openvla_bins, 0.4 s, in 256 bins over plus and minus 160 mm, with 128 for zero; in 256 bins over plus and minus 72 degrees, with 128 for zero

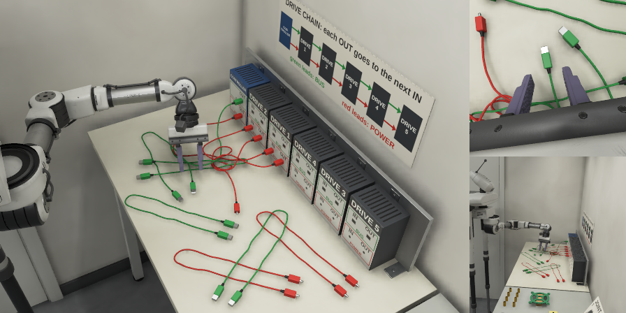R -126 29 1441, 7 97 23, -99 9 -10, 44. Base. Camera 1053, 1 -74 -68

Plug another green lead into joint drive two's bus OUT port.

129 135 127 128 128 128 62 128 128 128
